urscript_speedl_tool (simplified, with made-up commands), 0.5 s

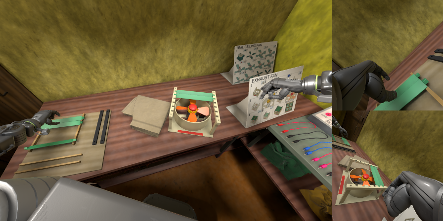R 405 331 364, -28 95 13, -60 -27 75, 0, tips 18 37 68, 15 40 104, 5 36 63, -8 34 56, -18 32 50. L -586 504 381, -6 90 44, 13 44 -89, 18, tips 13 -18 105, 13 -61 106, 5 -36 62, -8 -34 55, -18 -33 50. Base. Head 14 49. Camera 1414, 0 75 66, 100 0 0

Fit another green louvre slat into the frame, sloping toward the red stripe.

right: speedl(in_tool([0.000, 0.001, 0.000, 0.00, 0.00, 0.00]), a=5)
right: rq_move(255)
right: set_thumb([0.000, 0.000, 0.000])
right: set_index([0.000, 0.000, 0.000])
right: set_middle([0.000, 0.000, 0.000])
right: set_ring([0.000, 0.000, 0.000])
right: set_little([0.000, 0.000, 0.000])
left: speedl(in_tool([-0.044, 0.025, 0.078, -0.01, -0.01, -0.03]), a=5)
left: rq_move(199)
left: set_thumb([0.000, 0.000, 0.000])
left: set_index([0.000, 0.000, 0.000])
left: set_middle([0.000, 0.000, 0.000])
left: set_ring([0.000, 0.000, 0.000])
left: set_little([0.000, 0.000, 0.000])
set_base([0.000, 0.000, 0.000])
set_head([0.00, 0.00])
